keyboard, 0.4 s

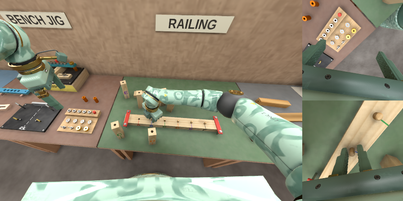R 5 550 297, 0 100 0, 65 0 -76, 21. L -360 311 272, 0 100 -1, 42 -1 -91, 110. Base. Head -1 52. Camera 1416, 0 78 62, 100 0 0

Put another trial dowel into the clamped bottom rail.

R> d1 r18 s1
